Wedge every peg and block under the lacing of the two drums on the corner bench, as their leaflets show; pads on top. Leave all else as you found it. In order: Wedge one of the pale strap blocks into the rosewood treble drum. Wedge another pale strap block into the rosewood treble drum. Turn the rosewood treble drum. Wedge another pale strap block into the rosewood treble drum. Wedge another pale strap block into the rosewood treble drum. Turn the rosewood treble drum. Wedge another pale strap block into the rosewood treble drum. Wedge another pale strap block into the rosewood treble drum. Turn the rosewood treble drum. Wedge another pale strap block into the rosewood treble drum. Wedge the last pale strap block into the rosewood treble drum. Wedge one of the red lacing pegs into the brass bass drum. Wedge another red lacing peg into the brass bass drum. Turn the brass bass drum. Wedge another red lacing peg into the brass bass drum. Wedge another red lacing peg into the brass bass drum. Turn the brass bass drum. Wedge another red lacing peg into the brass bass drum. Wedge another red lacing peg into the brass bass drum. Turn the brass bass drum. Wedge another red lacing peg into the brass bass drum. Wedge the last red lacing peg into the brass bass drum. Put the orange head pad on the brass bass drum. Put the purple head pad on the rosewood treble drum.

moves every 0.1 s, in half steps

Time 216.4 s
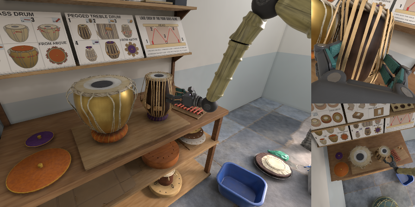C527 R527597468416500554554501584104e604482416

R507498526502464501500
R505500527502462501500
R502500529502462501500
R500500528502462501500
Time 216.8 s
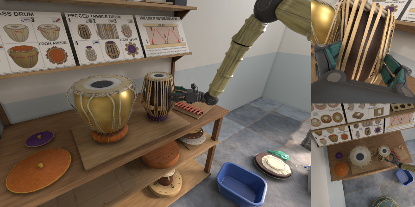C527 R528597474404500528528501596105e609485420

R498500527503464499500
R497500526503464499500
R495498524502468501500
R496498518502478501500
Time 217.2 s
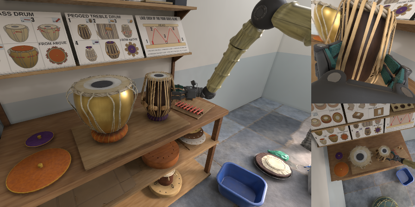C527 R528597479400501506506501600105e611491423

hold
hold
hold
R497500501502498501510
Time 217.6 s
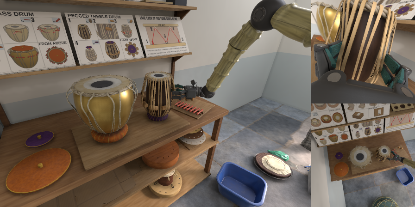C527 R528597480400501502502501600105e610492424

hold
hold
R498498499502500501500
R503498497
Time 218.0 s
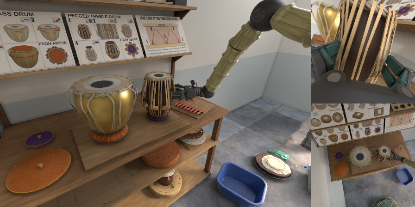C527 R527597480400500502502500600112e610493424

R525498496
R550500497
R571498499
R580500502498500499500
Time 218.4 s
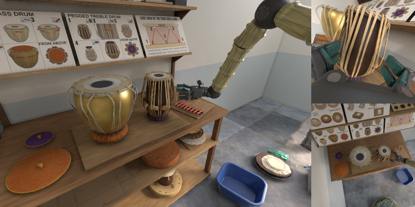C527 R539597480400501502502500600112e615491425

R579504517497504490500
R572512535494506476500
R558518556490510464500
R547522569487514455460
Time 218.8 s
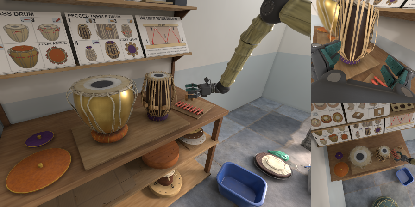C527 R554600489402521507508505600112e619486425

R542524575487518450460
R542524577487518448460
R545524581485518448460
R545524581485518448460
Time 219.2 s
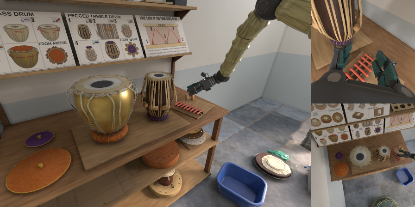C527 R563605504415552514521510597067e610483420

R544524578487518448471
R545522579488518446500
R545522579487518448500
R544522578487518448500
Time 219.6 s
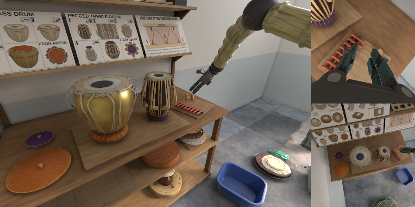C527 R574611523447583515538508592038e598492417

R544524578487518448500
R540522575488518451500
R533518559491514460500
R523514543494510470500
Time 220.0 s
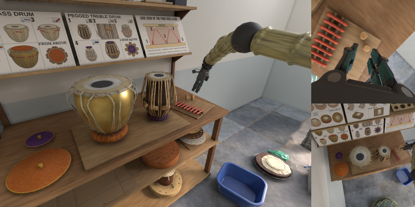C527 R583616538477597511550502587038e594513419

R511506521497506484500
hold
R500498500503502499500
hold
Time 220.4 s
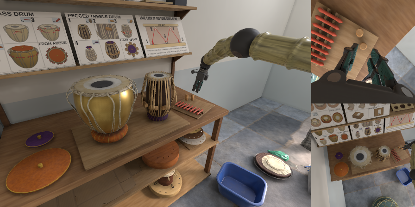C527 R583616539482598511552500586038e594518421

hold
hold
R499498497
R497506497
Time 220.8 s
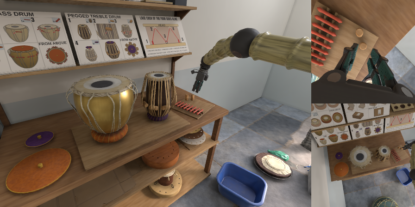C527 R583617539482598511552500586038e594518420

R497526497
R499540497
R498544499
R498538499
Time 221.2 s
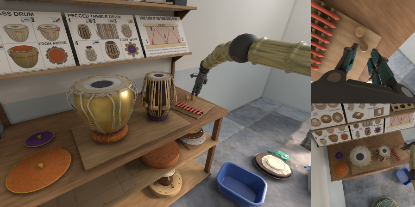C527 R583625539482598511552500586038e594523421

R501534498
R501526498
hold
hold
